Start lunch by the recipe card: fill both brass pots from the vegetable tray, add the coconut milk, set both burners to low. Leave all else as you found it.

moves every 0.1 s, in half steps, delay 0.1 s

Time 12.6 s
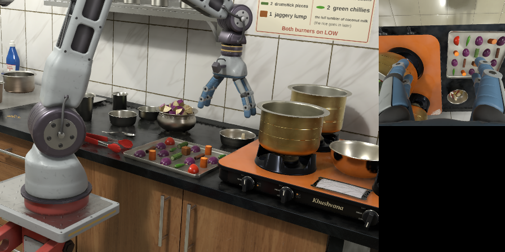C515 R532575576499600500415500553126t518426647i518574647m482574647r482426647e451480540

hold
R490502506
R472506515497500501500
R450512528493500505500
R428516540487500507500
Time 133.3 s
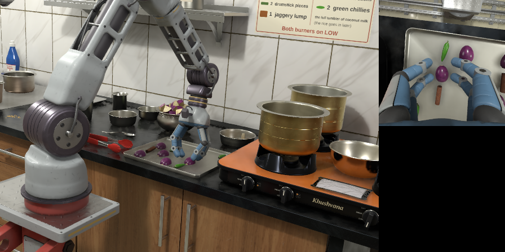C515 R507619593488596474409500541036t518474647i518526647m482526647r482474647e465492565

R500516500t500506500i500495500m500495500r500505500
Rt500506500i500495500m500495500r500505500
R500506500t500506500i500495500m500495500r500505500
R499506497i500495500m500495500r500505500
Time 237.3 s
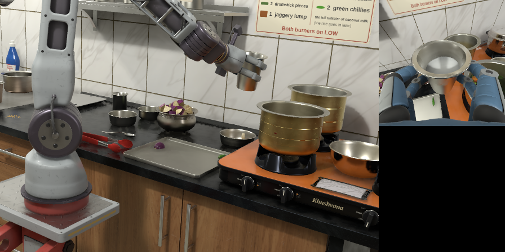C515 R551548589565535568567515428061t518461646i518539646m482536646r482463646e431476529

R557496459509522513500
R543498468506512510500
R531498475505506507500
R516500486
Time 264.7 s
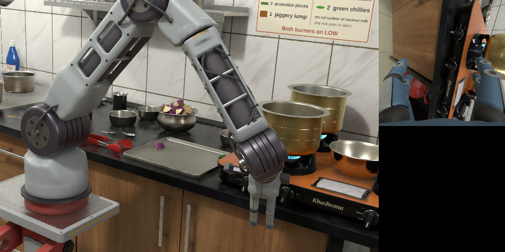C515 R554609508523564573519423561126t519426647i518574647m482574646r482426647e482500494

hold
hold
hold
hold
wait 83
done
